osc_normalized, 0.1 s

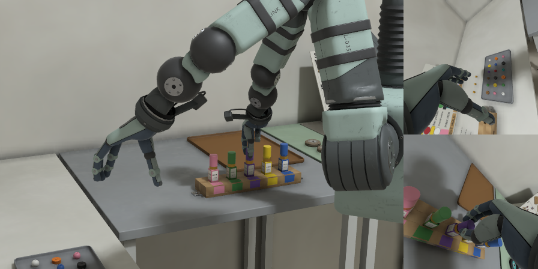R 442 -373 896, 0 1 -100, 47 -88 -1, 13, tips 12 27 104, 20 51 105, 5 54 105, -8 36 47. L 433 289 1053, 0 0 -100, -100 0 0, 81, tips 13 10 103, 18 -89 104, 3 -89 105, -11 -90 102. Base. Camera -79 1223 1444, 36 -89 -29, -92 -38 0

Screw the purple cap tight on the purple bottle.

[-0.002, 0.000, 0.001, -0.001, -0.012, -0.317, 0.99, 0.000, 0.000, 0.000, 0.000, 0.000, 0.000, 0.000, 0.000, 0.000, 0.000, 0.000, 0.000, 0.000, 0.000, 0.000, 0.000, 0.000, 0.000, -1.00, 0.000, 0.000, 0.000, 0.000, 0.000, 0.000, 0.000, 0.000, 0.000, 0.000, 0.000, 0.000, 0.000, 0.000, 0.000]
